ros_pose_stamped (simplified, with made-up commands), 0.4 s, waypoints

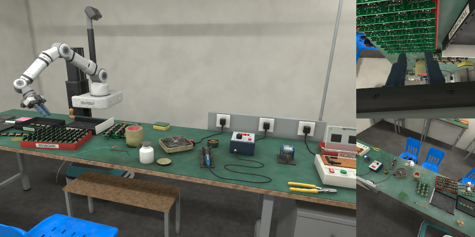R 105 -660 147, 71 -4 -70, -4 100 -9, 27. Base. Camera 1225 -1850 569, -25 92 -30, 97 26 0
pose: {position: {x: 0.1045, y: -0.6598, z: 0.1473}, orientation: {x: -0.033, y: 0.921, z: -0.033, w: 0.386}}
gripper: {position: 0.0273}
base: {forward: 0.0000, left: 0.0000, turn_left: 0.000}

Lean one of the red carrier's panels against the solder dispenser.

pose: {position: {x: 0.0506, y: -0.7338, z: 0.0864}, orientation: {x: -0.040, y: 0.923, z: -0.042, w: 0.380}}
gripper: {position: 0.0198}
base: {forward: -0.0001, left: 0.0000, turn_left: 0.000}
